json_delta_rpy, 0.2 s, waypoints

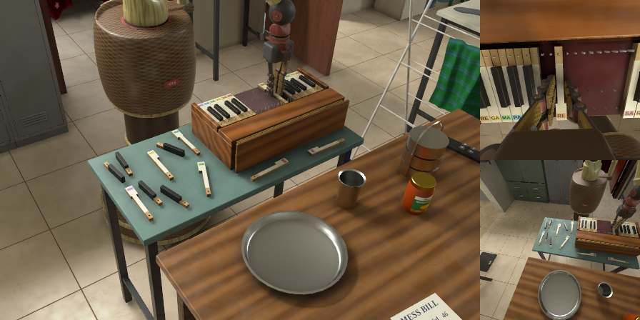R 511 236 127, 1 0 -100, -1 -100 0, 17. Base. Camera 1565 -721 975, -61 47 -64, 59 81 4

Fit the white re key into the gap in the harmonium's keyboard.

{"arm": {"position": {"x": 0.0, "y": -0.1, "z": -0.3}, "rotation": {"roll": 0.1, "pitch": -0.1, "yaw": 0.0}, "grip": 0.21}, "base": {"forward": 0.0, "left": 0.1, "turn_left": 0.0}}
